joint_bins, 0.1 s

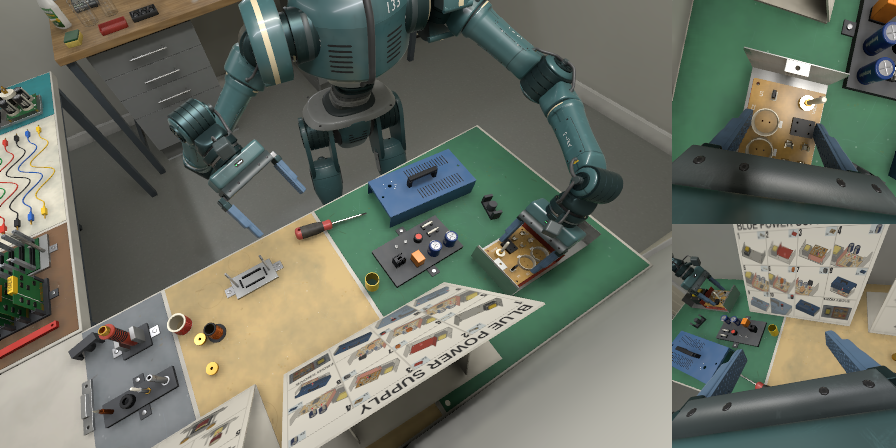R joints 16 45 19 129 -106 94 -5, 432 -294 259, 63 43 -64, 57 -82 1, 110. L joints 64 31 -62 60 -97 77 -58, 600 196 44, 8 -38 -92, -98 -20 0, 84. Torso joints 442. Base. Camera 800 -251 747, -52 8 -85, 31 95 -9

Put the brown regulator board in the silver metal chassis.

128 128 128 128 128 128 128 255 128 127 128 127 128 127 128 172 128 128 128 128
